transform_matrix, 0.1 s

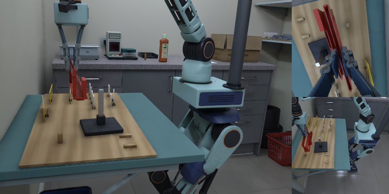R 576 232 251, 0 3 -100, 100 5 0, 9. Base. Camera 583 1109 380, -27 -93 -26, -96 27 5
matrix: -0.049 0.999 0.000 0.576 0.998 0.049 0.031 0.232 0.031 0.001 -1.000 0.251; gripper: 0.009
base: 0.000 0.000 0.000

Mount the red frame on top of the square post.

matrix: -0.074 0.997 -0.010 0.536 0.997 0.075 0.030 0.201 0.030 -0.008 -1.000 0.275; gripper: 0.000
